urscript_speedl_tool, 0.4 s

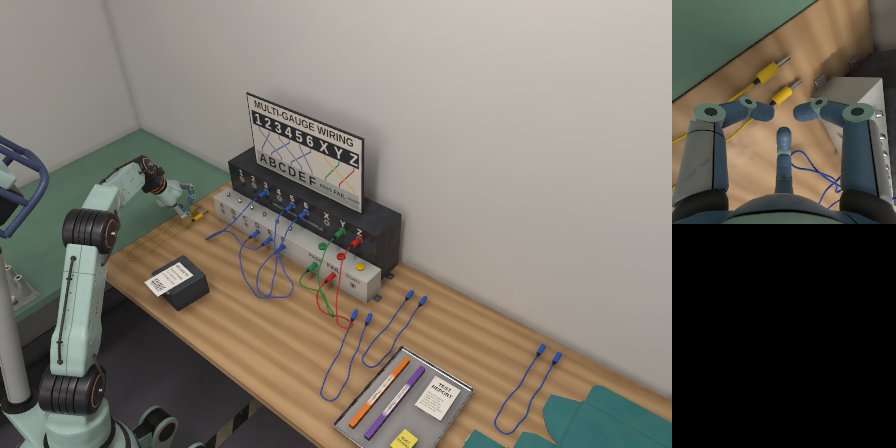R -522 1118 1415, 32 86 39, 94 -25 -22, 24, tips 0 -21 133, 17 10 133, -17 10 132. Base. Camera 1186, -2 65 76, 100 3 0

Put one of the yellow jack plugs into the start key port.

speedl(in_tool([-0.009, -0.005, 0.013, -0.01, -0.01, 0.02]), a=5)
rq_move(212)
set_thumb([0.000, 0.000, 0.000])
set_index([0.000, 0.000, 0.000])
set_middle([0.000, 0.000, 0.000])
set_base([0.000, 0.000, 0.000])
